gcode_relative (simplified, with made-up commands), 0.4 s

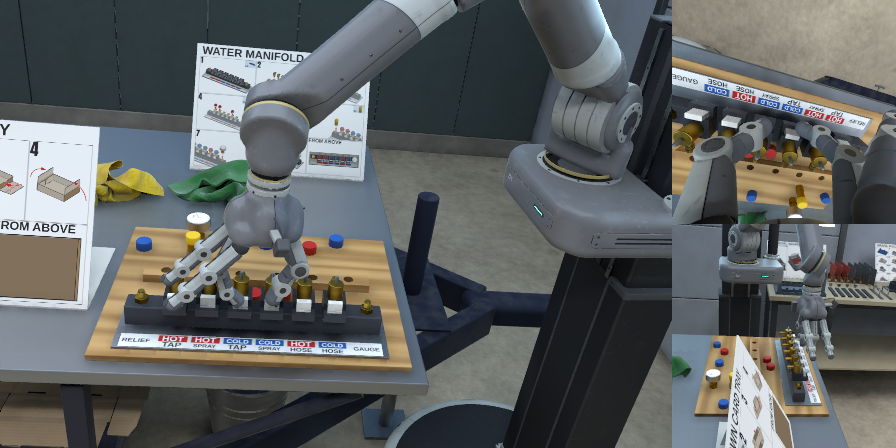R 635 175 111, 6 1 -100, 99 13 6, 31, tips 0 -28 176, 30 124 157, 0 26 178, -30 124 157. Camera 699 988 707, -18 -85 -49, -98 15 10

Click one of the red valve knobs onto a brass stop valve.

G91 G1 X-30.9 Y-68.5 Z65.7 A-0.5 B0.6 C-33.4 S37.6
